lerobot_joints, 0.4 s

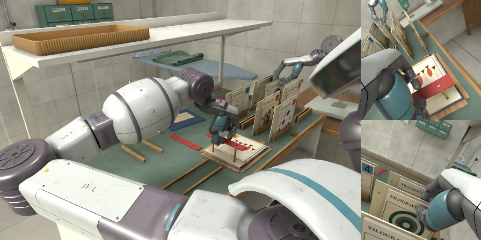R joints 136 74 -93 81 116 -50 -17, 837 -522 136, 16 26 -95, 92 32 24, 0, tips 26 66 146, 30 84 155, 5 84 155. L joints 121 41 -75 122 88 -64 12, 595 -40 81, -3 -3 -100, -34 94 -1, 9, tips 24 -37 133, 26 -77 135, 9 -55 81. Torso joints 285. Base. Camera -23 404 519, 82 -37 -43, -42 -91 -2
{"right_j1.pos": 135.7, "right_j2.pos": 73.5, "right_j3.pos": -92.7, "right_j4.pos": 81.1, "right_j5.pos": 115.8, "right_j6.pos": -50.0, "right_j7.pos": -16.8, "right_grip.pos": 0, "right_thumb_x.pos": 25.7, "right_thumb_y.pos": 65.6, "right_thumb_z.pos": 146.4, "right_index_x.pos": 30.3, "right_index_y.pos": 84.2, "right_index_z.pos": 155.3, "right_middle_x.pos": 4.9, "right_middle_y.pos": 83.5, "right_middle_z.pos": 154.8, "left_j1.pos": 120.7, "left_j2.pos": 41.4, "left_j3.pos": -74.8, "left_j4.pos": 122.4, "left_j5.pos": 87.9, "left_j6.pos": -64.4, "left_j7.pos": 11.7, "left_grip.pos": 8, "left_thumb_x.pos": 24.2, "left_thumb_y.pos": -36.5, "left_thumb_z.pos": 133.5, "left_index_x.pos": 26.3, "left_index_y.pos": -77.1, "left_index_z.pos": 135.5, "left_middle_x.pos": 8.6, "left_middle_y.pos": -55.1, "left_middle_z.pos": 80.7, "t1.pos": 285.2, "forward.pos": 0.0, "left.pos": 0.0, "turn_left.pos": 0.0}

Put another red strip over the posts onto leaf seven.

{"right_j1.pos": 135.8, "right_j2.pos": 73.5, "right_j3.pos": -92.8, "right_j4.pos": 81.2, "right_j5.pos": 115.5, "right_j6.pos": -50.1, "right_j7.pos": -16.5, "right_grip.pos": 0, "right_thumb_x.pos": 26.6, "right_thumb_y.pos": 79.7, "right_thumb_z.pos": 139.2, "right_index_x.pos": 30.0, "right_index_y.pos": 67.9, "right_index_z.pos": 150.5, "right_middle_x.pos": 5.9, "right_middle_y.pos": 73.5, "right_middle_z.pos": 151.1, "left_j1.pos": 119.7, "left_j2.pos": 41.9, "left_j3.pos": -75.2, "left_j4.pos": 122.9, "left_j5.pos": 86.9, "left_j6.pos": -63.9, "left_j7.pos": 11.6, "left_grip.pos": 0, "left_thumb_x.pos": 24.4, "left_thumb_y.pos": -39.8, "left_thumb_z.pos": 132.2, "left_index_x.pos": 26.8, "left_index_y.pos": -74.0, "left_index_z.pos": 133.9, "left_middle_x.pos": 8.6, "left_middle_y.pos": -54.5, "left_middle_z.pos": 81.3, "t1.pos": 285.2, "forward.pos": -0.1, "left.pos": 0.0, "turn_left.pos": 0.0}
